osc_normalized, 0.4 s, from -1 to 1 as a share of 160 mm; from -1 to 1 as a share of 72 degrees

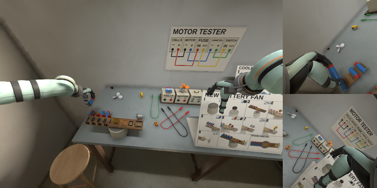R 451 -254 1117, 0 0 -100, 100 1 0, 81, tips 13 -10 103, 18 89 104, 3 90 105. L 562 349 974, 1 0 -100, -100 1 -1, 43, tips 13 -9 105, 17 -65 105, 4 -66 105. Base. Camera 140 7 1395, 77 7 -64, 8 -100 -1

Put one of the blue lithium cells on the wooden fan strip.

[-0.002, -0.001, 0.001, 0.000, 0.000, 0.000, -1.00, 0.000, 0.000, 0.000, 0.000, 0.000, 0.000, 0.000, 0.000, 0.000, -0.485, -0.145, 0.038, 0.001, -0.002, -0.028, 0.29, 0.000, 0.000, 0.000, 0.000, 0.000, 0.000, 0.000, 0.000, 0.000, 0.000, 0.000, 0.000]
